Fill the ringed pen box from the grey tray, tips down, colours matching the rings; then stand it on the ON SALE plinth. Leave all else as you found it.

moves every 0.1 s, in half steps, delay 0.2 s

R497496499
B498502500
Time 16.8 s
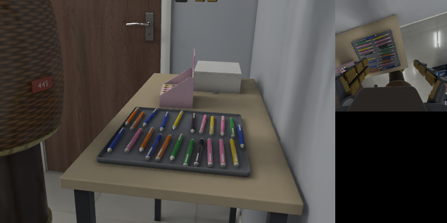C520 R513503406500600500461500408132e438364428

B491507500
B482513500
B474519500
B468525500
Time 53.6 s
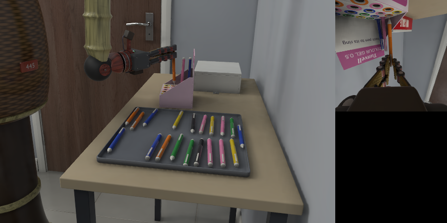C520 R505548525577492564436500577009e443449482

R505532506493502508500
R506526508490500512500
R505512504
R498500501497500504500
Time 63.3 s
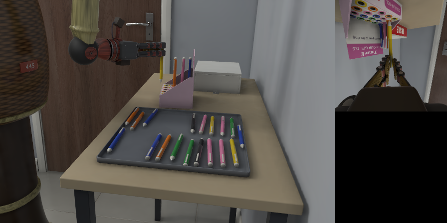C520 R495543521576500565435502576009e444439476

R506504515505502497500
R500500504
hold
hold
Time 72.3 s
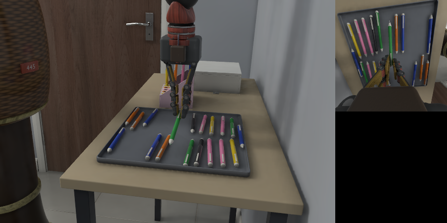C520 R510564442506600506403504524009e456404455

R486454555532514479500
R487454557533514476500
R486456564535516475500
R486456568535518473500
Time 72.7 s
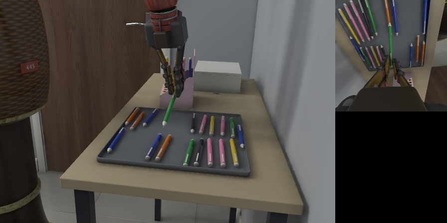C520 R506555454522594525407512536009e446396454

R486454573537518472500
R485456575539518471500
R488460576539518471500
R490462577539518471500
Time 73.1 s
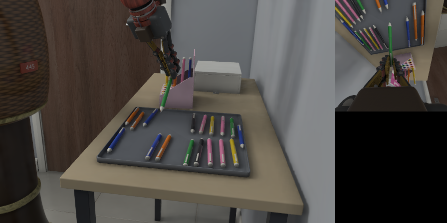C520 R503546469543579543416518551009e434395456

R493464578541518470500
R496468579541520470500
R499472577540520468500
R503478575542520467500
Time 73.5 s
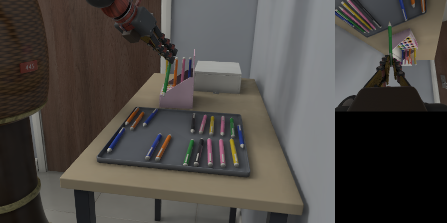C520 R502539486564555554428517567009e431401459

R506482571542520467500
R510486567542520469500
R515492564541520470500
R521498561538520469500
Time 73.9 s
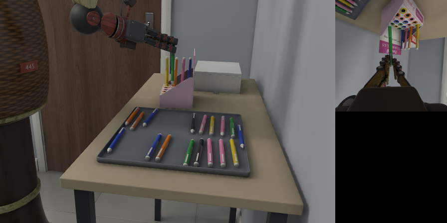C520 R504536502580523555442510581009e436417467

R531510560534518474500
R541520558526514480500
R535524541514508488500
R519522519
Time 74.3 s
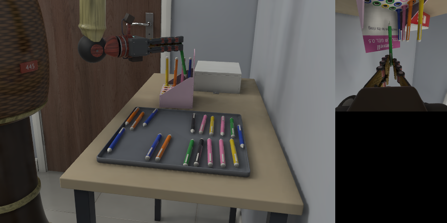C520 R512539515588495547453499588009e444438483

R507512505
R502504499
hold
hold
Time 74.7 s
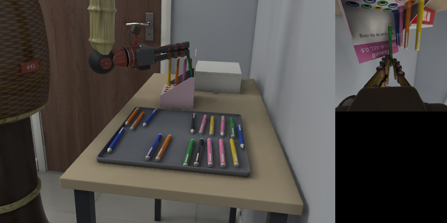C520 R515542517589493545454498589009e446443486

hold
hold
R497496499
hold
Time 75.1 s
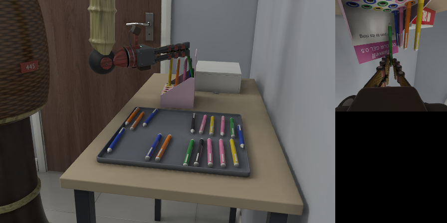C520 R515542518589493545454498589009e446443486

R497496499
R507502501
R515510503
R513520503
R504524500
R500532500499500503500
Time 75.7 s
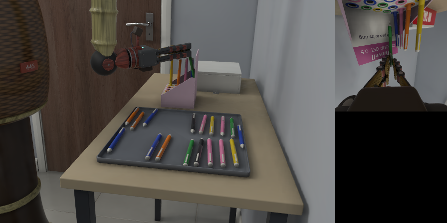C520 R517544518589492545454498589009e447447487

R501534502497500504500
R501538506494500510500
R503544510492500515500
R506516508
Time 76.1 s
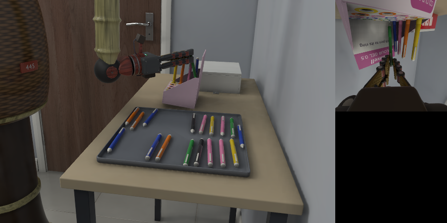C520 R518551518589493545455499589010e448452487

R495508503497498506500
hold
hold
hold
